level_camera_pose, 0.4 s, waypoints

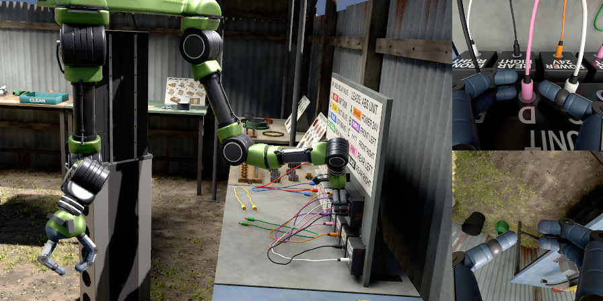R -342 574 1039, 15 96 -22, 83 0 56, 25, tips 0 -21 130, 12 20 131, -12 20 131. L 417 582 1566, 15 99 -2, 13 0 99, 25, tips 0 22 129, 12 -20 130, -12 -20 130. Base. Camera 766, 1 24 97, 100 -5 0
R414644510515596478583500556025t500500500i500500500m500500500 L604645642515599498513500599025t500500500i500500500m500500500 B500500500

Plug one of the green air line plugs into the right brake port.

R414644510515596478583500556024i500500499 L590641645517598495526500597025
